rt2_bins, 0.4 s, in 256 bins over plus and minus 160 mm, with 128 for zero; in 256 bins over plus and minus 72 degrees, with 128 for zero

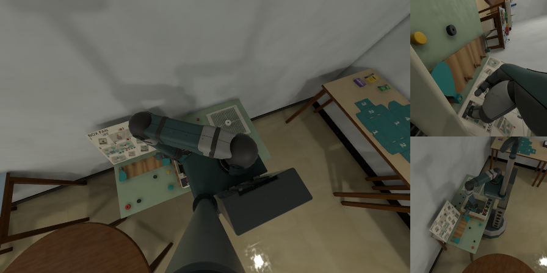R 339 347 821, 54 -1 -84, 2 100 0, 13, tips 15 27 124, 15 67 125, 6 43 74. Base. Camera -8 152 1791, 34 -13 -93, -37 -93 0

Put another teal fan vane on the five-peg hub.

0 131 132 98 128 128 128 220 128 128 128 128 128 128 128 128 128 128 128 128
